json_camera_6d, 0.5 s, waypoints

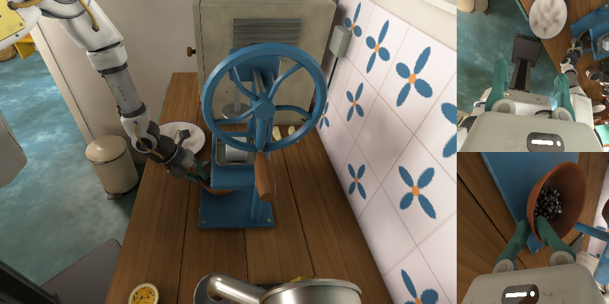R -79 71 709, 61 56 56, 79 -45 -42, 7. L -274 -400 576, -1 72 69, 70 50 -52, 72. Camera 605, 0 -72 -69
{"right": {"position": [-0.079, 0.071, 0.709], "rotation": [-0.018, -0.698, 0.716, 0.789, -0.450, -0.418], "gripper": 0.007}, "left": {"position": [-0.274, -0.400, 0.576], "rotation": [0.718, -0.478, 0.506, 0.696, 0.499, -0.517], "gripper": 0.072}}

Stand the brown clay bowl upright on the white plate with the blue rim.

{"right": {"position": [-0.176, 0.026, 0.731], "rotation": [-0.150, -0.693, 0.705, 0.790, -0.513, -0.336], "gripper": 0.000}, "left": {"position": [-0.274, -0.400, 0.576], "rotation": [0.719, -0.479, 0.504, 0.695, 0.498, -0.517], "gripper": 0.072}}
